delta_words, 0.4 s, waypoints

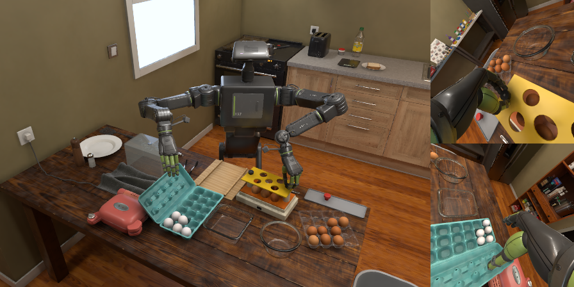R -178 854 1224, 1 100 0, 29 0 -96, 96, tips 15 -12 123, 21 106 124, 4 106 125, -13 107 122, -28 104 102. L 345 984 1259, 0 100 -1, -46 1 89, 19, tips 15 -28 125, 24 -63 126, 6 -62 125, -10 -40 59, -21 -39 54. Base. Camera 1910, 0 52 86, 100 -1 0

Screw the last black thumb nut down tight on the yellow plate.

R right 1 L down 2 away 1 cw 46 close 15t501482495i498510497m501508497r500499498l500498498 B500500500
